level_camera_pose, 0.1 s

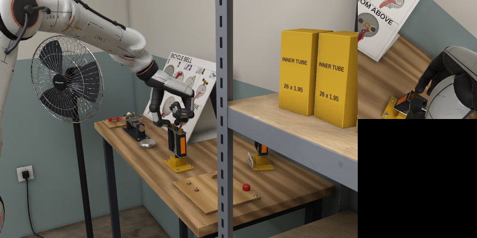R -31 387 1160, 0 100 0, 90 0 43, 4, tips 25 48 154, 26 82 157, 9 64 105, -14 58 93, -30 57 83. Camera 506, -1 30 95, 100 4 0
R492597540500600500590500543004t500500500i500500500m500500500r500500500l500500500

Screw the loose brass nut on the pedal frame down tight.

R492597540500600500590500543008t493498500i505502500
